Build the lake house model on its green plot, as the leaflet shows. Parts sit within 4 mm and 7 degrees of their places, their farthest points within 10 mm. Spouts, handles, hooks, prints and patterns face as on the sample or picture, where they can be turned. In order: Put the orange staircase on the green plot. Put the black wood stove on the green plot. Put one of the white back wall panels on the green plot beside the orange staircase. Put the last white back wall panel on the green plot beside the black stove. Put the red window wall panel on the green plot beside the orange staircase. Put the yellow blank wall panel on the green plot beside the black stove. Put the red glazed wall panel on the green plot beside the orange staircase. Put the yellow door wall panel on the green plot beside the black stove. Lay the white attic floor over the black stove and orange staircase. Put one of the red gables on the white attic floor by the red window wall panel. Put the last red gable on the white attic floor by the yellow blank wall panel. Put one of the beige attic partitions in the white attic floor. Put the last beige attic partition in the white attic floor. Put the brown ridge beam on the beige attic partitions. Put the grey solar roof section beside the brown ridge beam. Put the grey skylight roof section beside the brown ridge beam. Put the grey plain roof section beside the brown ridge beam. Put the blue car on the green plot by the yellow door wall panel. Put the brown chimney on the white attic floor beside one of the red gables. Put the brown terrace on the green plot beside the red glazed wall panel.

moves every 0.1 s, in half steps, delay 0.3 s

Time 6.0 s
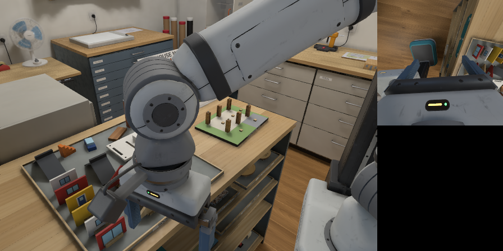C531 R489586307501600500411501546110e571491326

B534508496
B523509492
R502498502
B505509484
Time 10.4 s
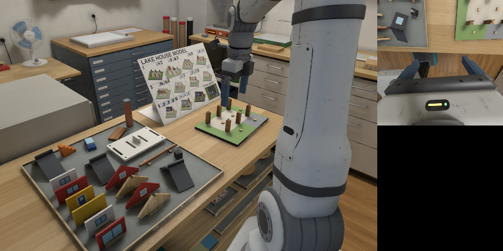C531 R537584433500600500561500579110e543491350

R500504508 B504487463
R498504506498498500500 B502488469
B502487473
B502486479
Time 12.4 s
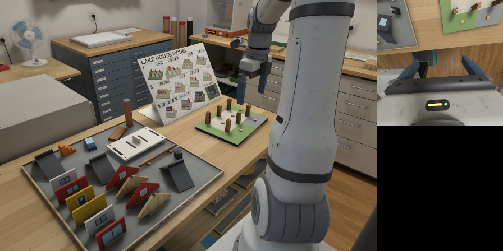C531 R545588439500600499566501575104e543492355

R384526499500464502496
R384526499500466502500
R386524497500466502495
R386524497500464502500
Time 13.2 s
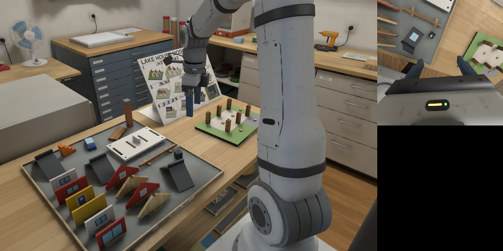C531 R498598438501600499521501598082e528496365

R386526499500464502496
R386526499500466502500
R386526497500466502495
R386524497500464502500
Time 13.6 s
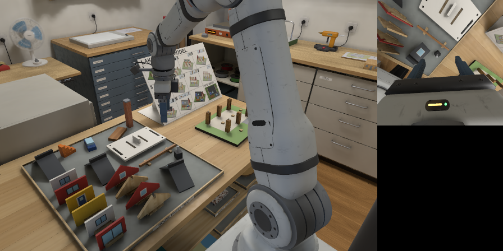C531 R475604438501600499496501600073e516501371

R386526497502464500496
R388526499502464500500
R388526499500464502495
R386524499500464502500
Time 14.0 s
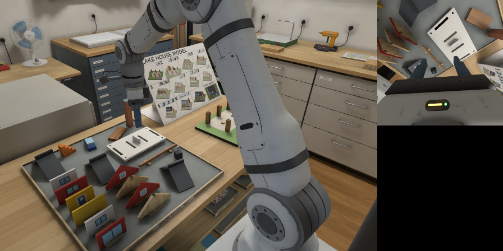C531 R452609438501600499471501596064e503509376

R386526497500466502496
R386526497500466500500
R388526497500466500495
R388526497500464502500
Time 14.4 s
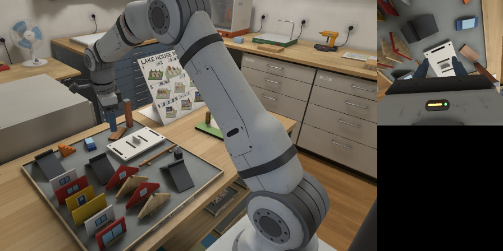C531 R428614437501600500448501585055e488521380

R390528497500464502497
R398534497500468502500
R410542498502472502500
R440542499502482502500
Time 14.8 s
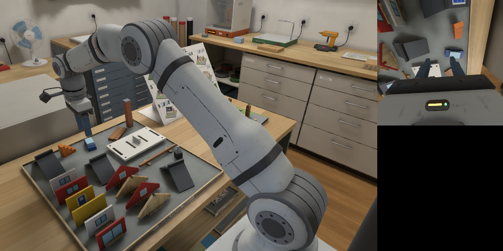C531 R405620437501600499429501570047e474539383

R472534501
R492518502500498502500
hold
hold
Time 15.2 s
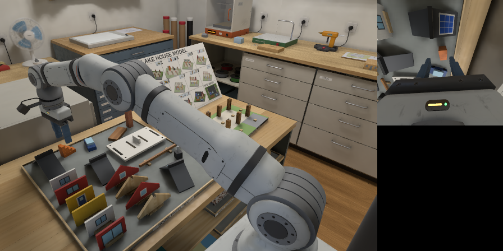C531 R390627436501600500418501557047e465555384

hold
hold
hold
R502512502
R502526506
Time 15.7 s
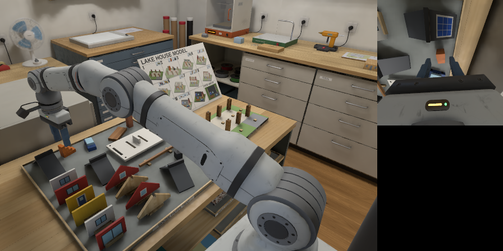C531 R389629437500600500418500557047e464557384

R502542506
R500546502
R500540500
R500528500
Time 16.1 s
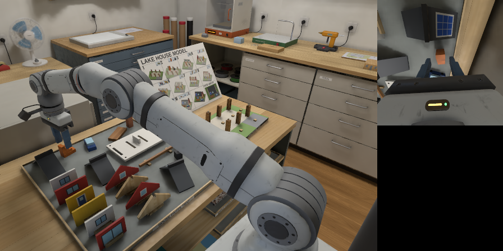C531 R389634438500600500418501557047e464559385

hold
R500504500
hold
R500500498500500500460
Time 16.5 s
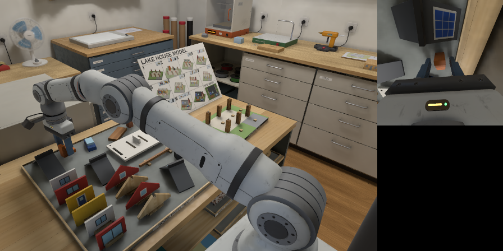C531 R389640438500600500418501557047e463562386

R500500500500500500460
R500498500500500500460
R502498500500500500460
hold
hold
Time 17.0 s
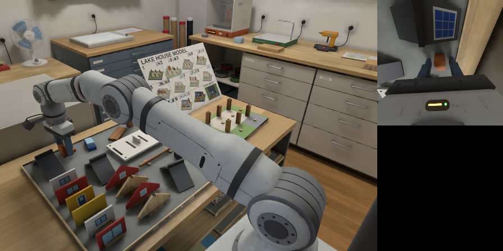C531 R389641438500600500418500557035e463562386

hold
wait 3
R500478500
R508456502500504500500
R539440514500514500500
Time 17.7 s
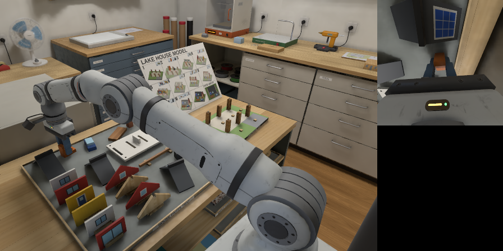C531 R389640438500600500418501557024e464562386

R575444527500524500500
R600456539500530500500
R608470539500534500500
R610480539500536498500
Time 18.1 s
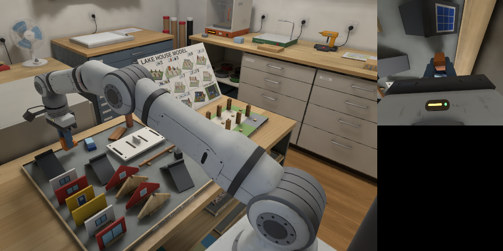C531 R394632439500600500421500562024e466556386

R610482539500536498500
R612482541500536500500
R612482541500536500500
R612484541500536498500
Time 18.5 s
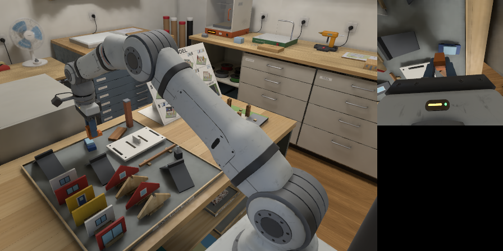C531 R419626448500600500441500581024e482534388

R610486539500536498500
R610486541500536500500
R612486541500536500500
R612488541500536500500
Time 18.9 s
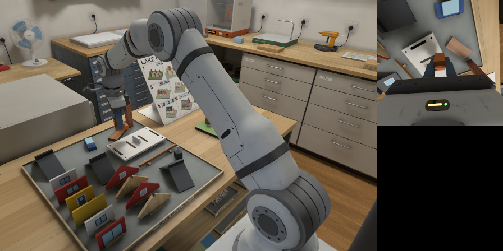C531 R441623456500600500463500593024e494525391

R612490541500536498500
R612490539500536498500
R612490539500536500500
R612492541500536500500
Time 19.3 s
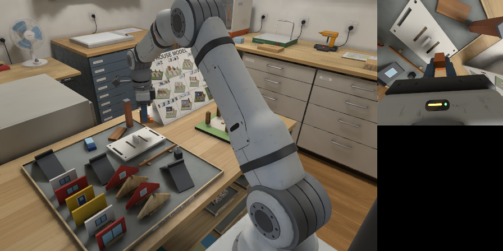C531 R461621464500600500485500599024e503521393

R612494541500536500500
R612494541500534498500
R612494541500534498500
R612494541500536500500
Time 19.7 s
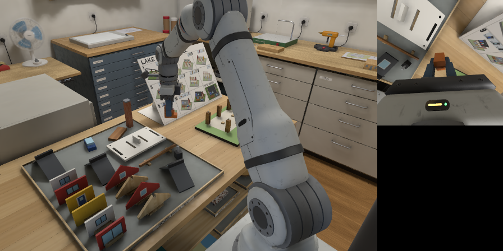C531 R487619473500600500514500599024e517517396

R612498541500538500500
R612498539500536500500
R610500539500536498500
R608508539500534498500
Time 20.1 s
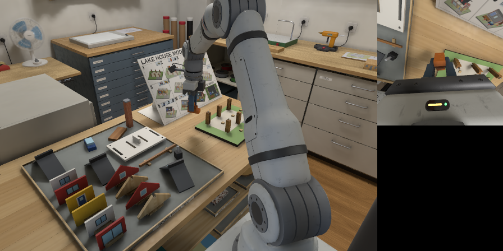C531 R507618480500600499535501594024e525518399

R600524537500532500500
R571552525500522500500
R535576514500512500500
R510572504
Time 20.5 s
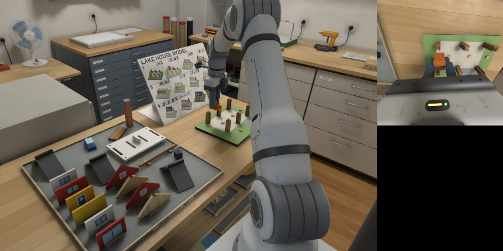C531 R529619488500600499557501582024e535521404

R502550502
R500522498
hold
R498500500
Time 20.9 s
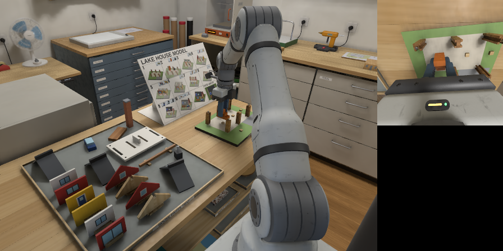C531 R537633491500600499564501577024e540528411

hold
hold
R500504500
R500508498500500498500
